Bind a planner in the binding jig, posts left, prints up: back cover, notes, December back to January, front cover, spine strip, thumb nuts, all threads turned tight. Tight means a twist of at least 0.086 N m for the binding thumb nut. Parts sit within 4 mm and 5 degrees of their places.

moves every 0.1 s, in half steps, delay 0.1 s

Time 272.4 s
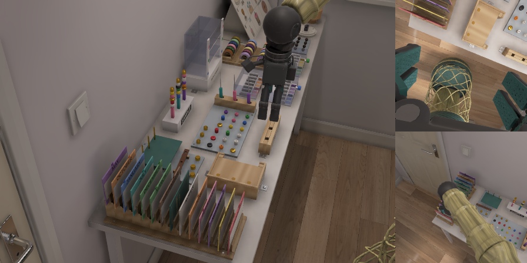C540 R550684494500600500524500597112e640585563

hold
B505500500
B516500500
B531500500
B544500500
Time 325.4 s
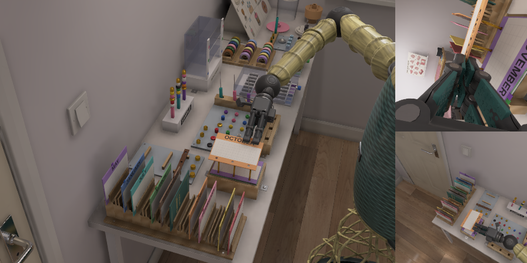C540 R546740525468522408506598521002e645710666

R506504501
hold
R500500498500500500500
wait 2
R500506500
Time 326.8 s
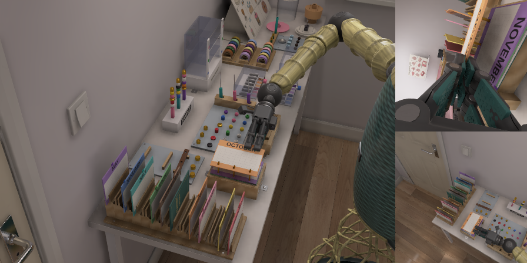C540 R547749525468521408507598520002e647716665

R500528500
R500520498
R500512498
hold
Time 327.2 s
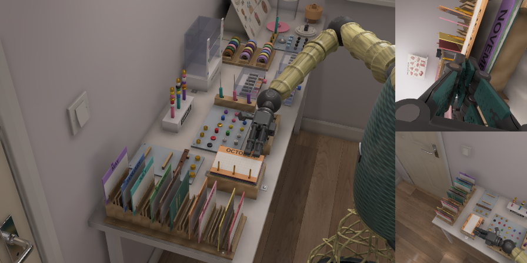C540 R547754525468521408507598520002e647719665

R500502500
hold
hold
R500498498500500500510
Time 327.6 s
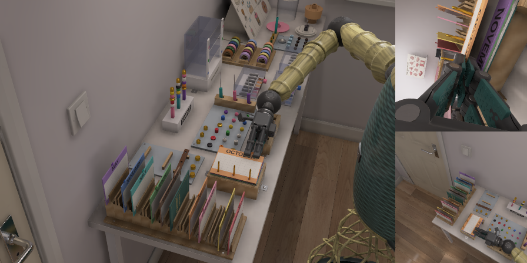C540 R547755525468521408507598520002e647719664

R500498498500500500504
R500500500
R504500507
R508500517
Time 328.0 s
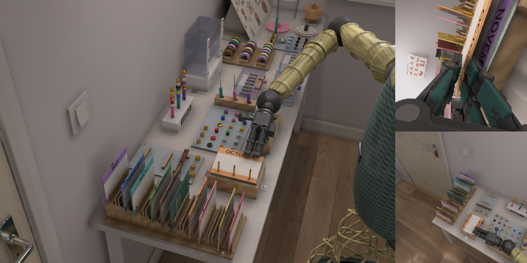C540 R547755525468521408507598520010e647718665

R510500528
R512498534
R510484528505494503500
R508466519511488506500
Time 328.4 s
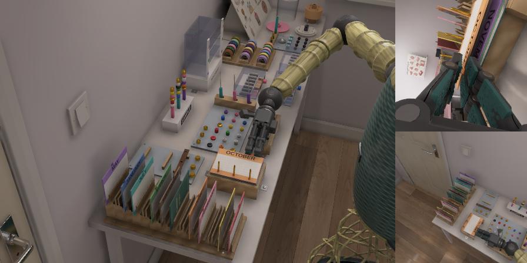C540 R550754532468521408507598520010e654715666

R501448506518482508500
R493440495523478511512
R477446480525476513500e436474496
R462454467525476513500e410482489
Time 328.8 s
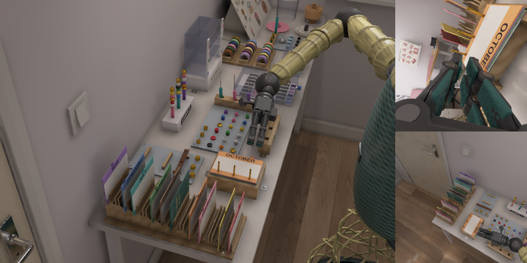C540 R549743532479533408496594534021e647708666

R447464456525476511500e385484480
R440470450525476511500
R437472446525474513500
R437472448525476513500
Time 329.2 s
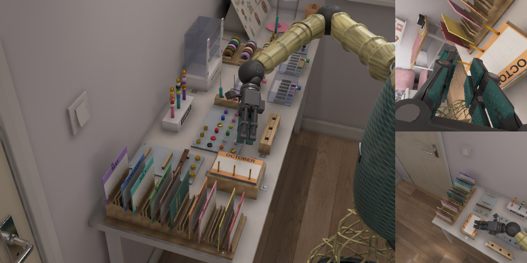C540 R538736523492548413480585549022e621703661

R440474450525476513500e381466453
R440478450525476513500e386464447
R442480451525476513500e391460444
R445482455527478512500e401458440
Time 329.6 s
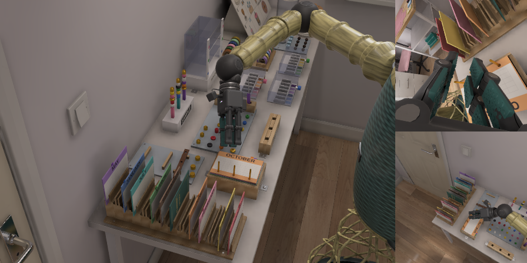C540 R524731513502563423463572558022e596695650

R450484458527478512500e408454436
R450486460525476513500e416454437
R453490463525476513500e425458437
R455492465525478513500
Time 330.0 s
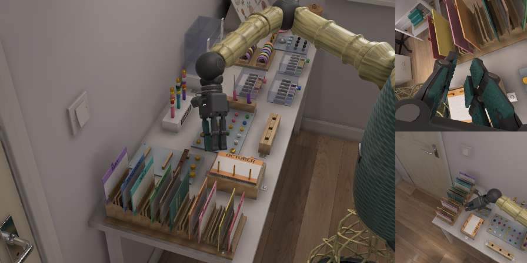C540 R513727504508578437446556563022e577686636

R460496468525476513500
R461498470525476513500
R463500471525476513500
R465502471525476513500e450464433
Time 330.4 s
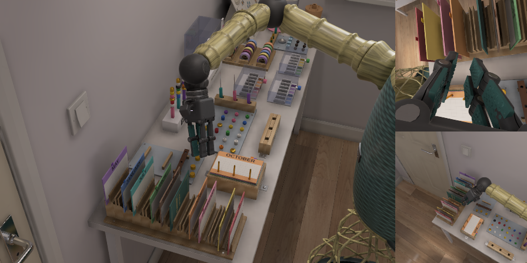C540 R504727497511589455431539560022e564677621

R465502473525478513500e455468434
R465502473525478513500e459466433
R465500473525476513500e460464429
R465502473525476513500e464466430
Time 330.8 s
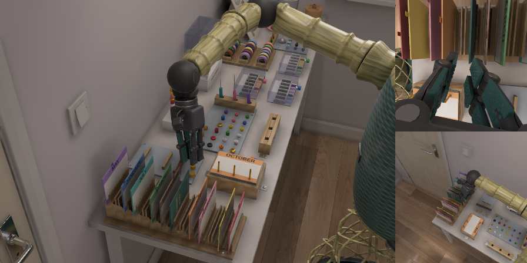C540 R497727491509596474418522553022e555670607

R466502475525476513500e468466431
R468502476523478513500e471470433
R473500479519482510500
R478500482516486509500
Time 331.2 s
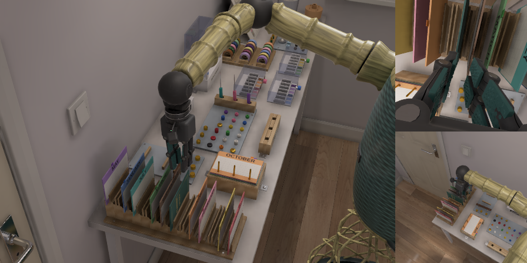C540 R489728486503600493409506540022e548663593

R485502489511490506500
R492500493507494505500
hold
hold
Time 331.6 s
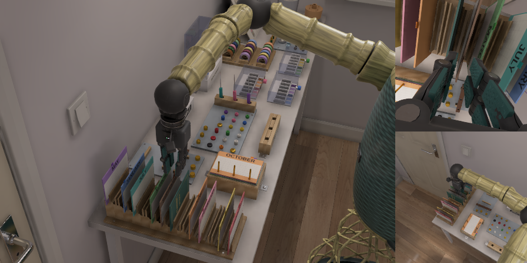C540 R486728484500600500406500534022e547661588

hold
R500500498
R500502498500498500494
R498514500498498498500
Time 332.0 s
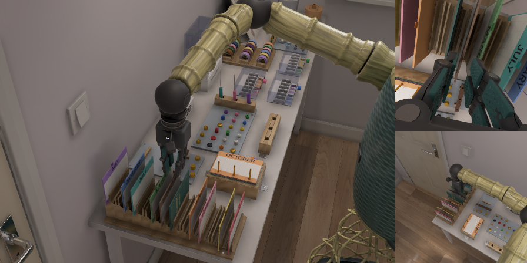C540 R486728484499600500406499534022e547661588

R496526501496498499500
R497538503496498499500e495530507
R498542500498498498500e496534509
R500534500
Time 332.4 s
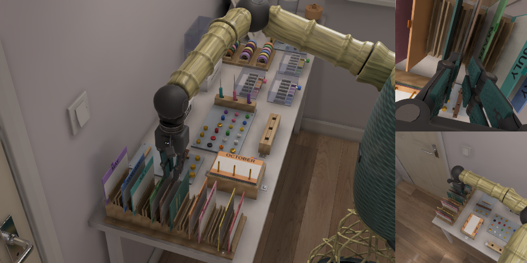C540 R486735484501600498405501532016e546667589

R500520498
hold
R500502500
R500500500500500500484
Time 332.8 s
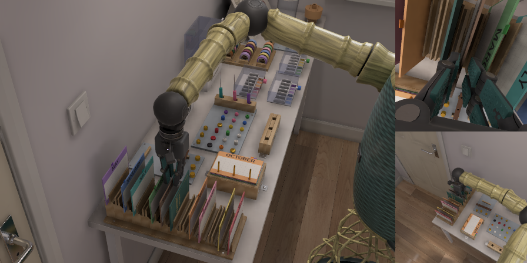C540 R486738484501600498405501532016e546668589

R500500500
hold
hold
hold
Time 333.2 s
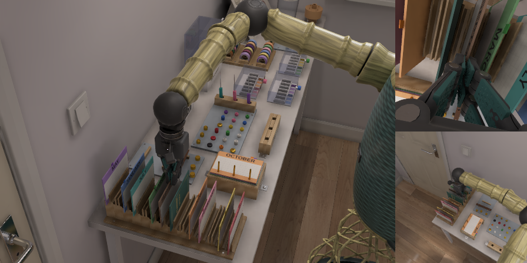C540 R486738484501600498406502533002e546668589

hold
R498484500
R498466502
R498436502e509472504
R500414502e511464502
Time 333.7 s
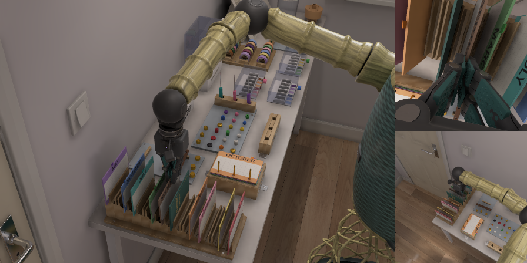C540 R486734484502600498406502533002e546665589

R500400502e515452501
R503402503498500500500e515454501
R510416506493504497500e515468511
R517440511490510494500e515484521
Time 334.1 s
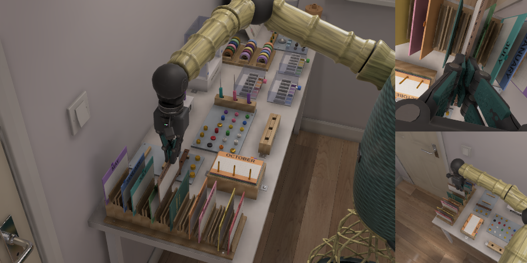C540 R486713485501600496405502533002e550656590

R524468517486516491500
R533492521479520490500
R541504526475522487500
R541508528474524485500
